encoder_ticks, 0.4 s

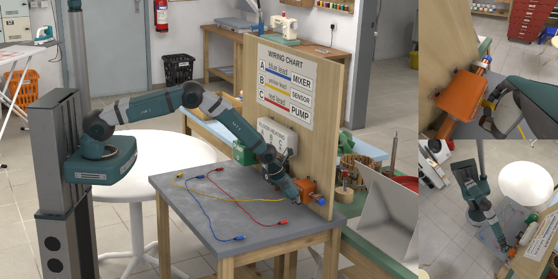R joints -13 66 70 17 84, 746 200 883, 16 65 -74, 53 -69 -50, 1, tips 17 36 104, 18 58 107, 6 46 63. Torso joints 730. Base. Camera 739 -1738 1857, -15 92 -36, 99 16 -1
1895,2802,2845,2236,3001,1,17,36,104,18,58,107,6,46,63,730,0,0,2048

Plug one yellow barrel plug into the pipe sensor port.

1899,2798,2855,2229,2998,0,21,53,95,23,40,95,6,45,63,730,0,0,2049
